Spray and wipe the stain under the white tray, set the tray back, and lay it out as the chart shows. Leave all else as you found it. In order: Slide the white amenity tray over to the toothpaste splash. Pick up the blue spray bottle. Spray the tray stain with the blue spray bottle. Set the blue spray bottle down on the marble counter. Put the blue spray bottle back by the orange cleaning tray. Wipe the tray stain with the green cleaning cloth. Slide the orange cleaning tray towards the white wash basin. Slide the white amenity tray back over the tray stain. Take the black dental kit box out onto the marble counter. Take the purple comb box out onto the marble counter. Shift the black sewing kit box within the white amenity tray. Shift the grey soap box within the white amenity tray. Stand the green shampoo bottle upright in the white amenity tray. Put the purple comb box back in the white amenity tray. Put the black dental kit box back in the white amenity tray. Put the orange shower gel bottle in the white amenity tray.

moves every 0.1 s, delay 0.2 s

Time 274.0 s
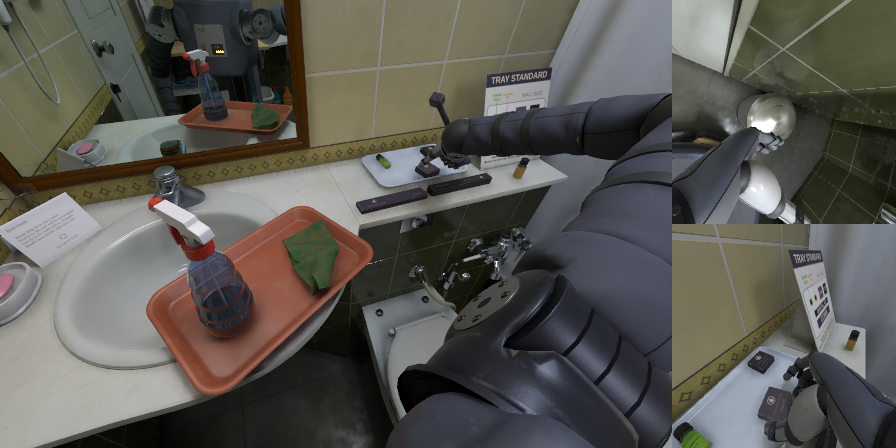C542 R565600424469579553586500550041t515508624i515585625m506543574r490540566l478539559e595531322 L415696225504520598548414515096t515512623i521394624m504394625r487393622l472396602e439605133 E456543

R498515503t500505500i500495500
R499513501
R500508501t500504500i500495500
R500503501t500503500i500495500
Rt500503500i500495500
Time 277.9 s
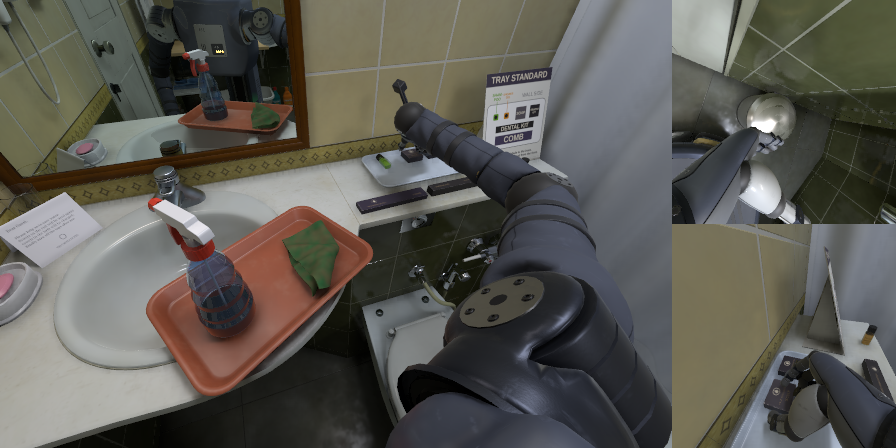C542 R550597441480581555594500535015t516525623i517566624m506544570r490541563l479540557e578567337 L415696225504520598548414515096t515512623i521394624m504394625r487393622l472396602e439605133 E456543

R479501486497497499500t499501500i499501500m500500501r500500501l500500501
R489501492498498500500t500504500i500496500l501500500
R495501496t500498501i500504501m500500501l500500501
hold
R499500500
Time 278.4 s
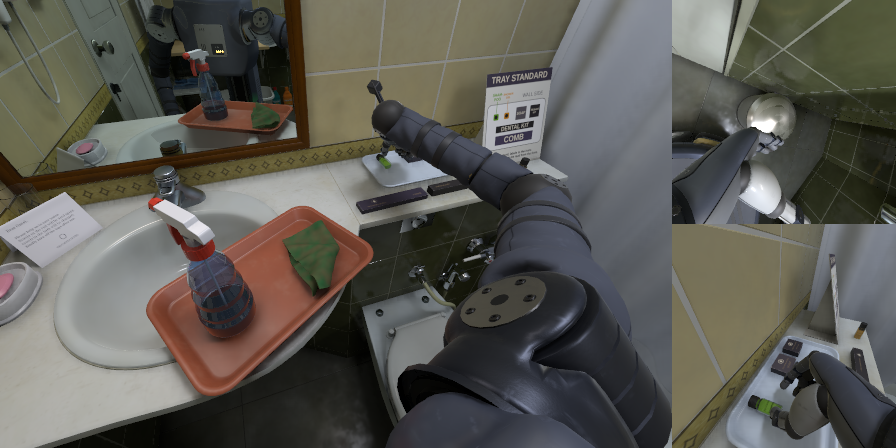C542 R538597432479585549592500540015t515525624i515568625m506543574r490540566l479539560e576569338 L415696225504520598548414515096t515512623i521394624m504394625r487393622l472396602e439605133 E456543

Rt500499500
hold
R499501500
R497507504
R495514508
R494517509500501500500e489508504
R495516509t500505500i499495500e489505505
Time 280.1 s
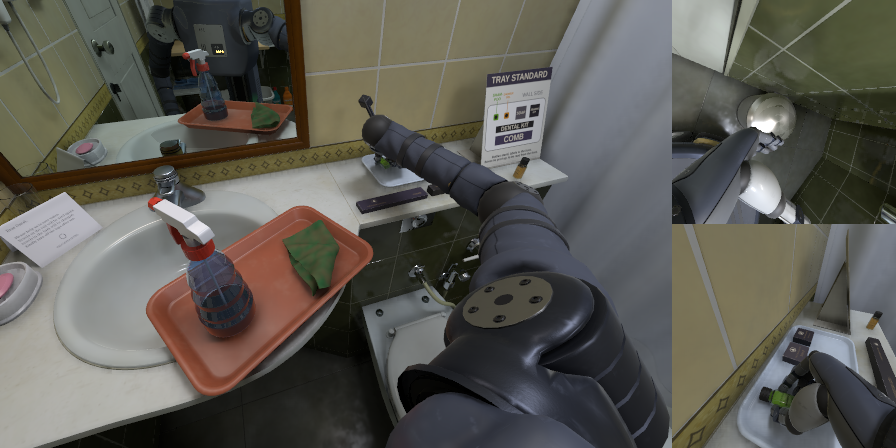C542 R535607437478585548591500541008t515529624i515560625m506544573r490540565l479539559e572573339 L415696225504520598548414515096t515512623i521394624m504394625r487393622l472396602e439605133 E456543

R505498493500465500500m500500497r500500497
R505499492500461500500m500500497l500500498
R504499492499461500500m500500497r500500497l500500498
R504498493500465501500
R504498495500471501500m500500497r500501497l500501498
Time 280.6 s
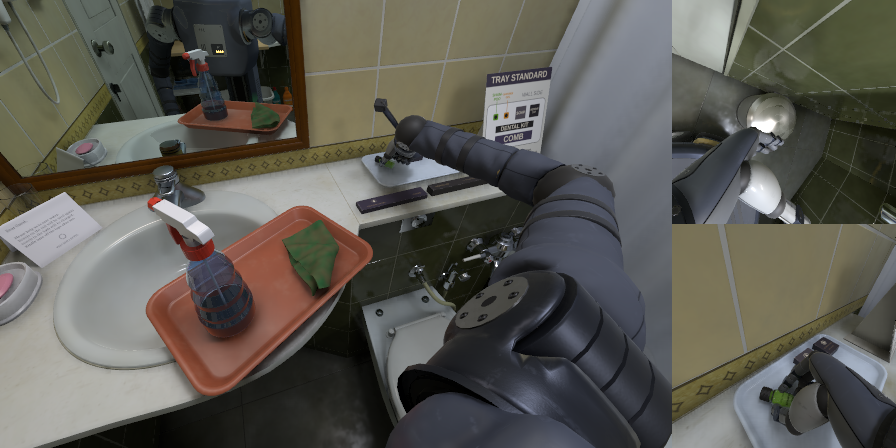C542 R536605434456585529555500584007t515530624i516560625m506544569r490540561l479539555e588555331 L415696225504520598548414515096t515512623i521394624m504394625r487393622l472396602e439605133 E456543

R505498497500475500500
R504499497500476500500m500500497r500501498l500501498
R503500497501475500500
R502500496501473501500
R501500496500474501500m500501498r499501499l500501499
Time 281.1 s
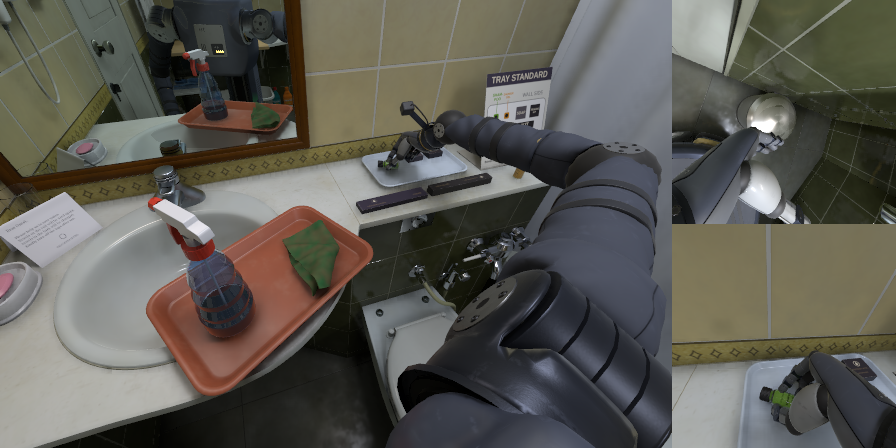C542 R537605430448585503506500600007t515530624i516560625m507544565r490541558l479541552e589553330 L415696225504520598548414515096t515512623i521394624m504394625r487393622l472396602e439605133 E456543

R500505496500480500500
R499508497500487500500
R500505498500494500500r500502499
hold
hold
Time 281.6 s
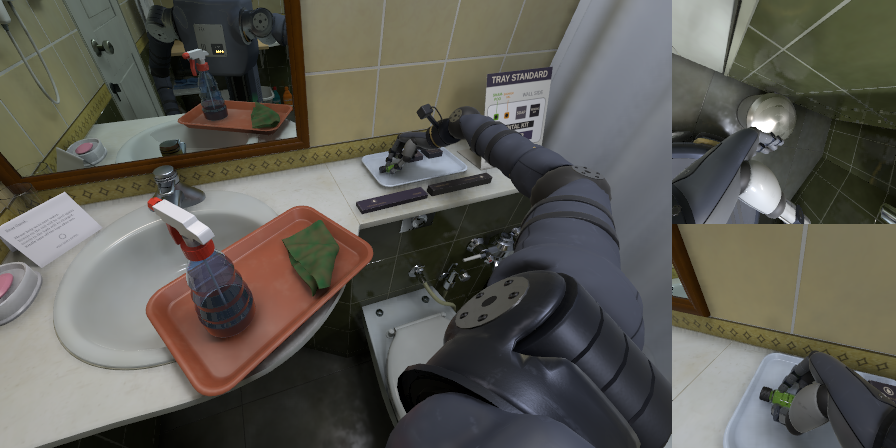C542 R538607427449585484471500596008t515530624i516560625m507545563r490542556l478542551e583564334 L415696225504520598548414515096t515512623i521394624m504394625r487393622l472396602e439605133 E456543

hold
Rt501509498i501492498
Rt500502500i500498500
Rt500499500i500501500
Rt500497500i500502500
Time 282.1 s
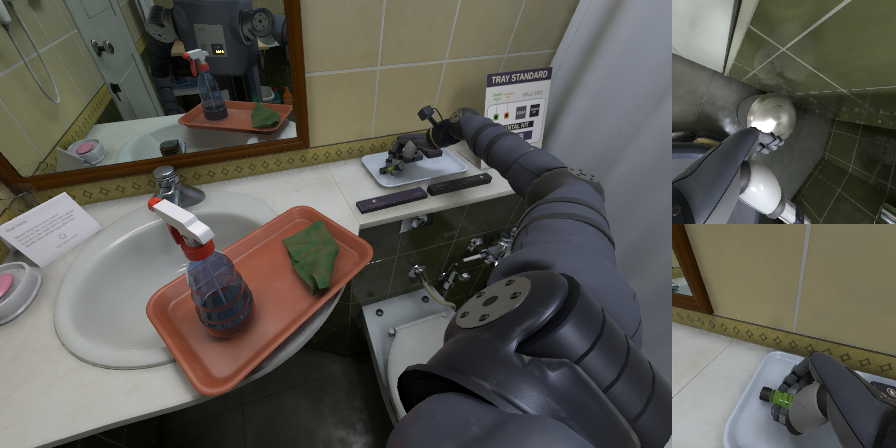C542 R538607427449585484470500595008t515530624i515561626m507545563r490543556l478542551e583564334 L415696225504520598548414515096t515512623i521394624m504394625r487393622l472396602e439605133 E456543

Rt500496499i500503499
Rt500495500i500506500m500500501r500499501l500500501
Rt500497500m500499505r500498503l501498503
Rt501499500m500499504r500496505l501498505
R499500500501500498500m500498508r500498506l500499503
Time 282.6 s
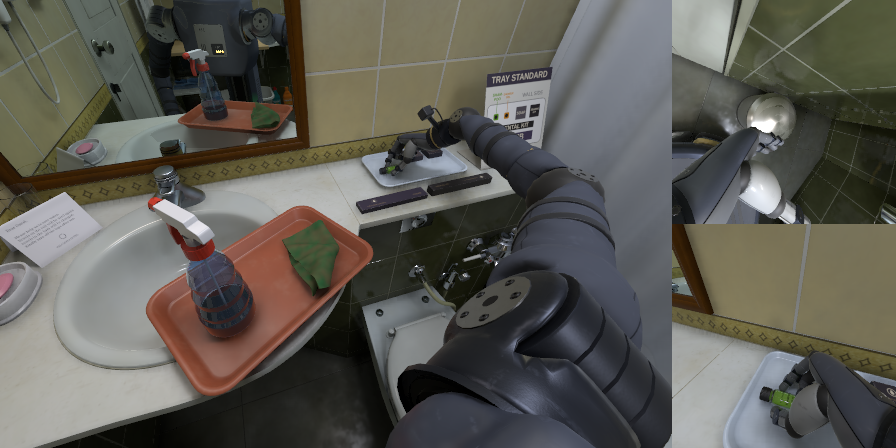C542 R538607427449585484470500595016t514525624i515566625m507545563r490543556l478542552e583564334 L415696225504520598548414515096t515512623i521394624m504394625r487393622l472396602e439605133 E456543

R498499500503500492500m500498505l500499502
R497499499505500484500r500499503l500500502
R495498498508500475500m500500502r500500502
R494499497510499469500r500500502
R493500497511499465500r500500502l500500502
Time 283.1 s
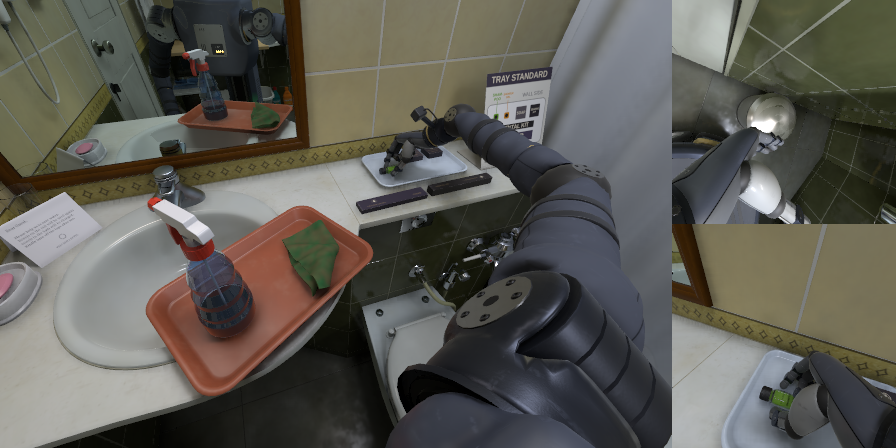C542 R538607427465593489470500595015t515525624i516568626m507542571r490540563l478539556e585560334 L415696225504520598548414515096t515512623i521394624m504394625r487393622l472396602e439605133 E456543

R494500498512500463500m499501502r500500502
R494502499513500462500
R494503499513500463500i499501500l501500501
R494503499512500465500m500501501
R495503499510500469500t500503501i500494500
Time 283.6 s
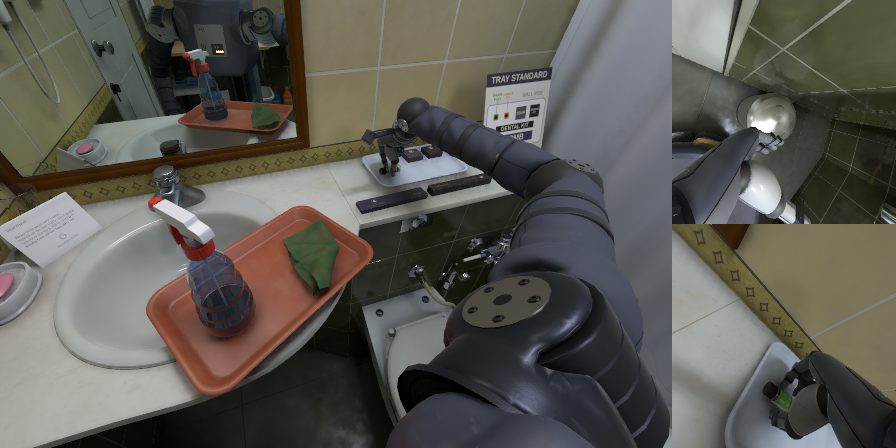C542 R537607427531595510470500595016t515525624i516568626m506543574r490540566l478539559e579564337 L415696225504520598548414515096t515512623i521394624m504394625r487393622l472396602e439605133 E456543

R497502499507500477500
R498501499505500485500t499504500
R499501499502500492500t499505500i500493500
Rt500505500i501494500
Rt501500500i500498499
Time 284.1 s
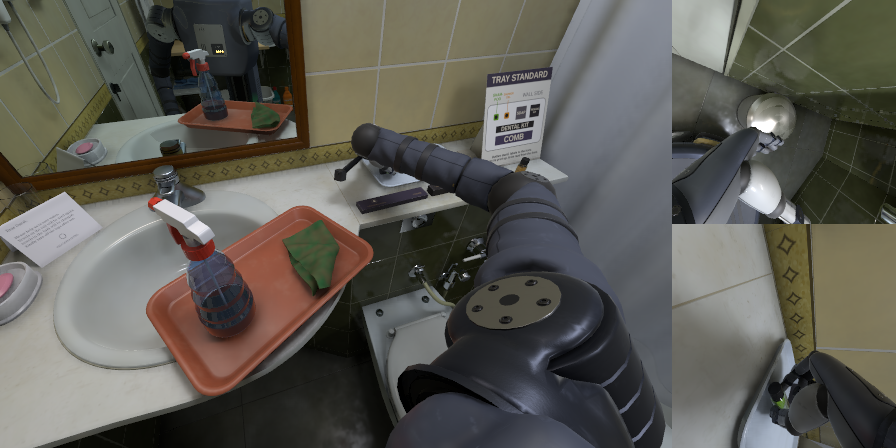C542 R536607427567571522470499595011t515528624i516563626m506544574r490540566l479539559e571570340 L415696225504520598548414515096t515512623i521394624m504394625r487393622l472396602e439605133 E456543

Rt501505498i501494497m500500499r500501499
Rt501510497i501490496m500500497r500500497l500500498
Rt501514496i502487496
R501500500m500500497r500500497l501500497
R501501500m500500497r500500497
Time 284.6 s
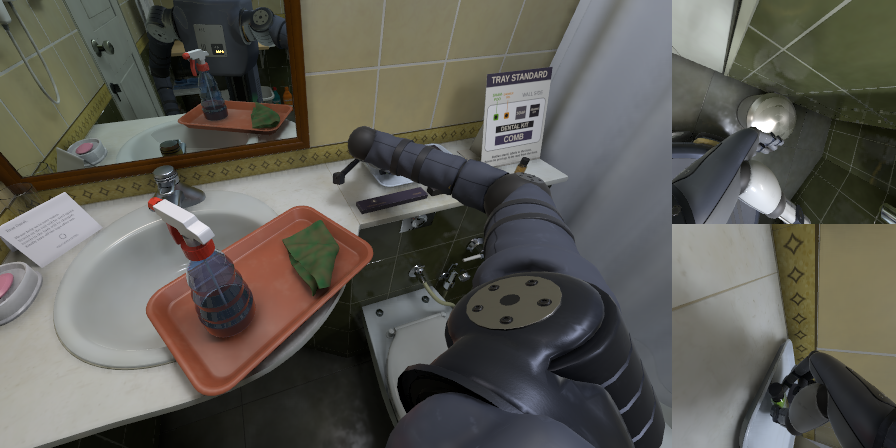C542 R536607427568570521470500595008t515529624i516560625m506544573r490540564l479540558e571570341 L415696225504520598548414515096t515512623i521394624m504394625r487393622l472396602e439605133 E456543

Rm500500497r500500497l501501498
Rm500500497r500500497l500500498
hold
Rm500500497r500500497l500500498
R501494500502504504500
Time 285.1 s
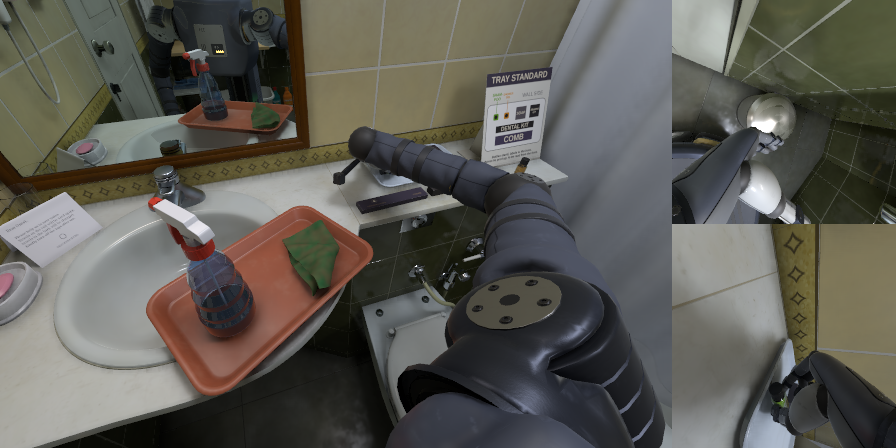C542 R536607427568570521470500595008t515529624i516560625m506544569r490540560l479540555e571570341 L415696225504520598548414515096t515512623i521394624m504394625r487393622l472396602e439605133 E456543

R501486501505508510500e503494500
R501481502509513517500m500500497r500501498l500501498e504493500
R500481503512518523500e504495499
R499487504513522528500
R498493506514523530500m500501498r499502499l500501499
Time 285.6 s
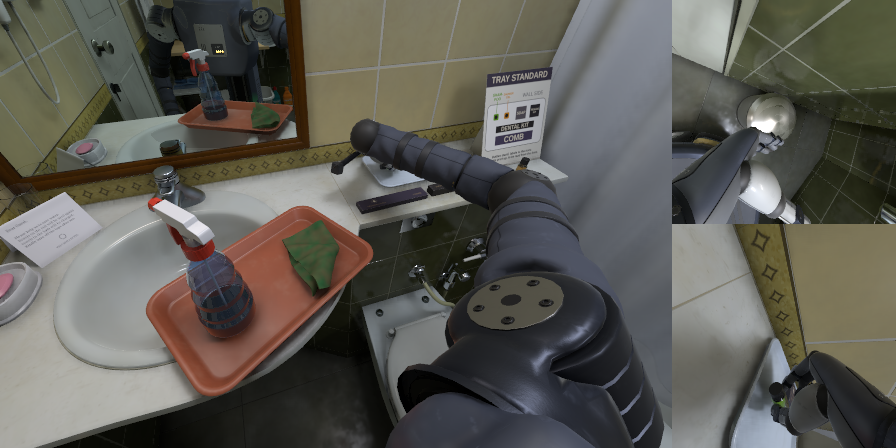C542 R536602428557580520486486598008t515529624i516560625m506544565r491540557l479541552e573567340 L415696225504520598548414515096t515512623i521394624m504394625r487393622l472396602e439605133 E456543

R498497507515524530500
R498498507516524530500
R497499506516524530500
R497500506515524530500
R497500506515524530500
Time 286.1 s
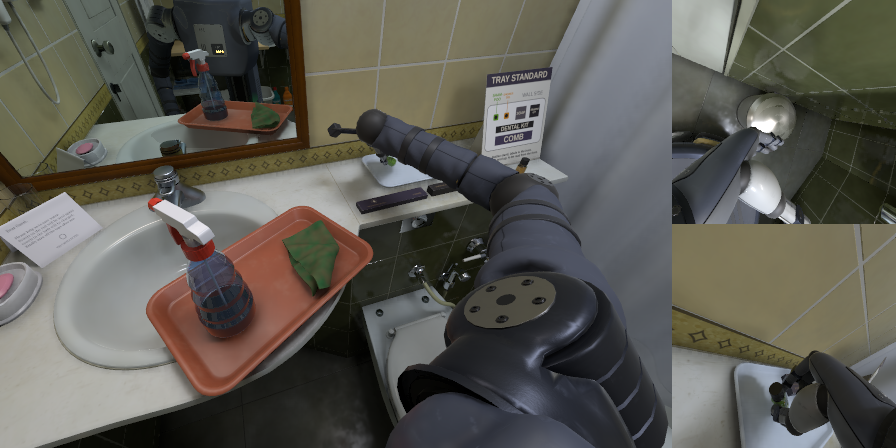C542 R534599431516594529542466584008t515529624i516560625m506545563r490542556l478542551e573571339 L415696225504520598548414515096t515512623i521394624m504394625r487393622l472396602e439605133 E456543

R497500505515524530500
R497500505515523529500e495511499
R497501505514522527500
R497503504511518523500
R497506503508513517500
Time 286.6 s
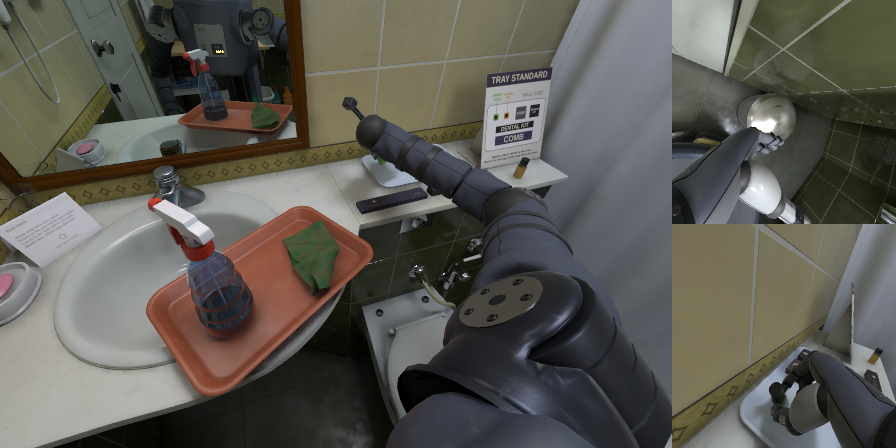C542 R531599435485582556587484547008t515529624i516560625m506545563r490542556l478542551e570577338 L415696225504520598548414515096t515512623i521394624m504394625r487393622l472396602e439605133 E456543

R498508501505508509500
R499510500502503504500
R500507500501501501500
R500503500
hold
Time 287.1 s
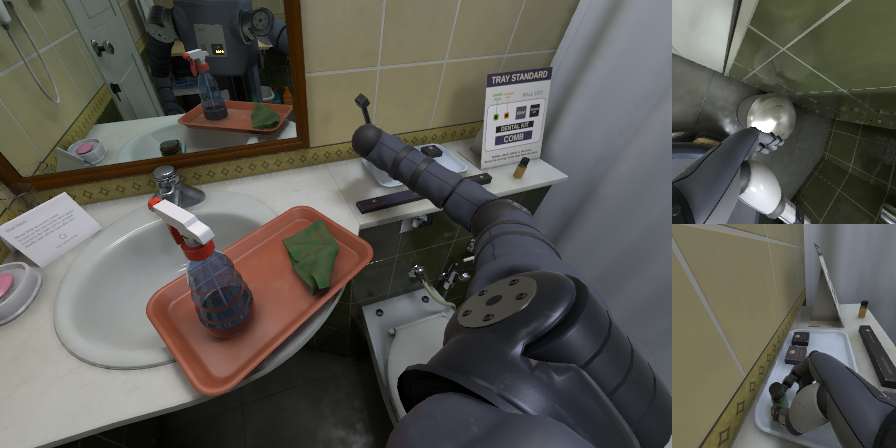C542 R530602437479571567595500530008t515529624i516560625m506545563r490542556l478542551e568582338 L415696225504520598548414515096t515512623i521394624m504394625r487393622l472396602e439605133 E456543

hold
Rt501509498i501492498
Rt500502500i500498500
Rt500499500i500501500
Rt500497500i500502500
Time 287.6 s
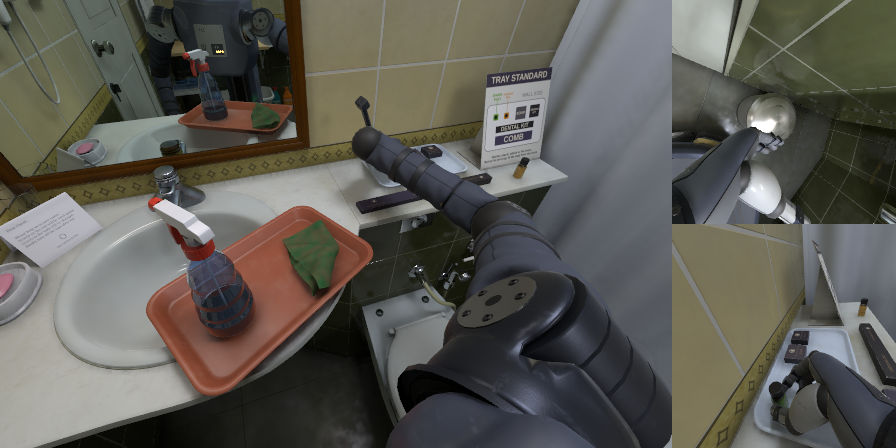C542 R530603437479570568596500530009t516529624i516560626m506545563r490542556l478542551e568582338 L415696225504520598548414515096t515512623i521394624m504394625r487393622l472396602e439605133 E456543

Rt500496500i500503500
Rt500495500i500507500m500500501r500500501l500500501
Ri500507500m500499505r500500503l501498503
Rt499499500m500497506r500499504l501497504
Rm500500506r500498507l501497504
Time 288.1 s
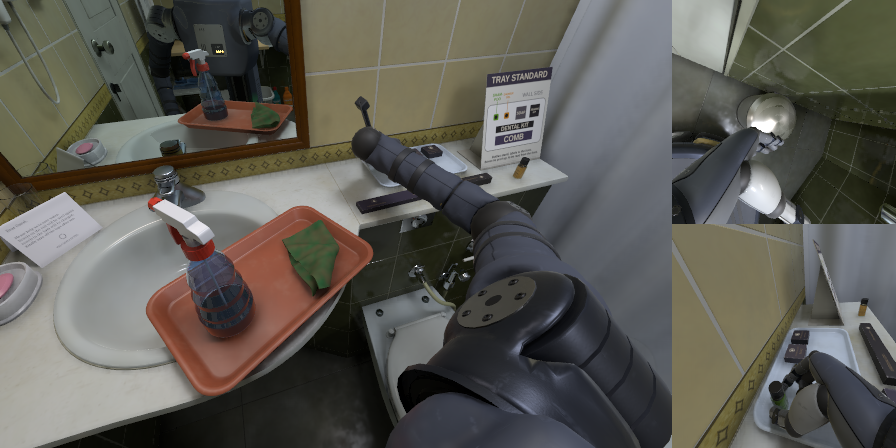C542 R530603437479571568595500530016t516524624i516566626m506545563r490542557l478542551e568582337 L415696225504520598548414515096t515512623i521394624m504394625r487393622l472396602e439605133 E456543

Ri499501500m500500506r500499505l500499505
R501497498m500500503
R503490490m500500502r500500502
R505484482498497498500t500495500i500505500m500500502r500500502l501500502
R505484477495490490500t500491500i500508500
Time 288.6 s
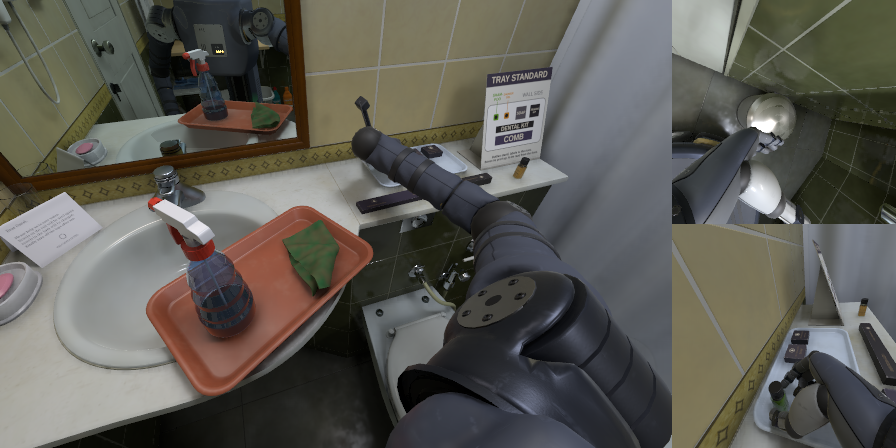C542 R530602436479571568596500530018t515524624i515570626m506544571r490541564l478539558e570581337 L415696225504520598548414515096t515512623i521394624m504394625r487393622l472396602e439605133 E456543

R503488475491482482500m500500502
R500492474487476476500r500500501e525467495
R499495474485472472500m500500501e522464495
R498497473485471471500
R497499473484470471500
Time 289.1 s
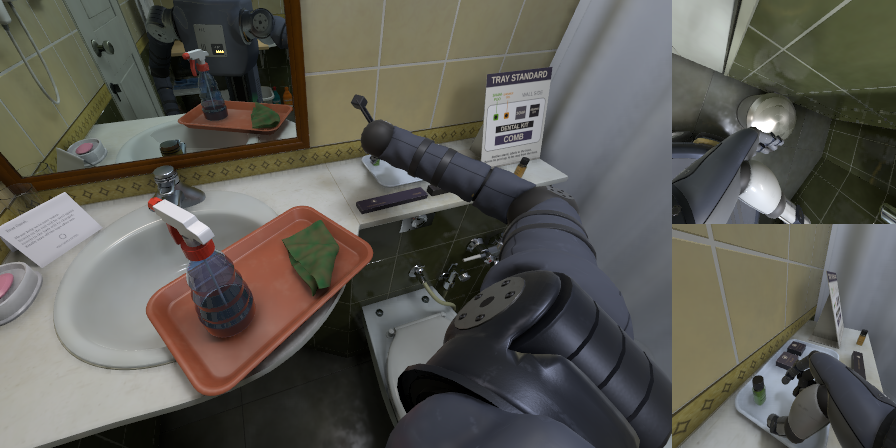C542 R531596422485585550579481558030t515515624i515578626m507544574r490540566l479539560e583566334 L415696225504520598548414515096t515512623i521394624m504394625r487393622l472396602e439605133 E456543

R497500473484470471500
R497501473485471471500
R497503472485471471500
R496505472484471471500
R497505473485472473500
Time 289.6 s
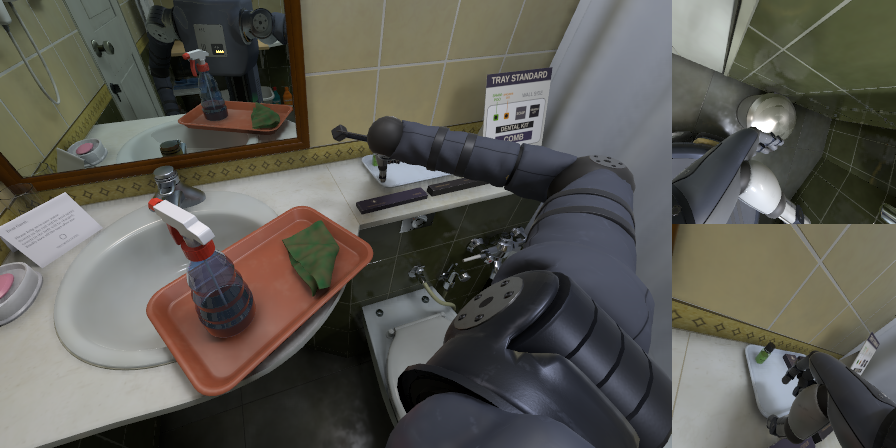C542 R531597406517596522522475594031t515515624i515578626m506544574r490540566l479539560e588555331 L415696225504520598548414515096t515512623i521394624m504394625r487393622l472396602e439605133 E456543

R497506476487476476500
R498504483491483483500
R498503489494489489500
R500501495497494494500
R500500497498497497500
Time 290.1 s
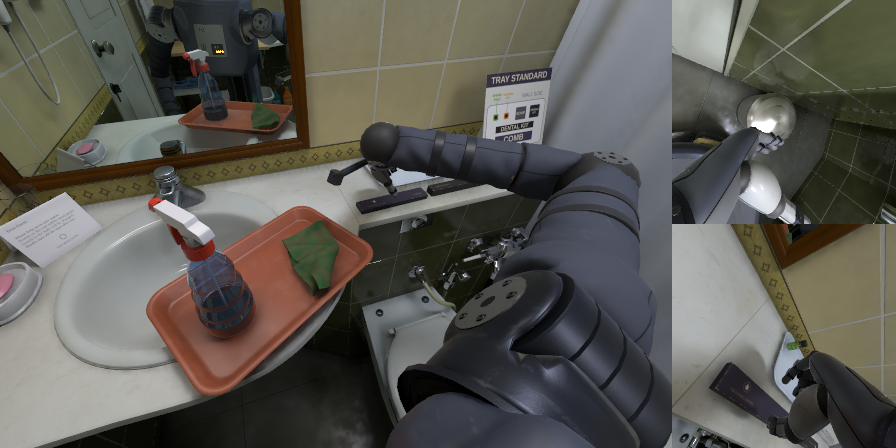C542 R530599394549586514474499596031t515515624i515578626m506544574r490540566l479539560e588556332 L415696225504520598548414515096t515512623i521394624m504394625r487393622l472396602e439605133 E456543

hold
hold
hold
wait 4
R503506501500499501500
R507513502
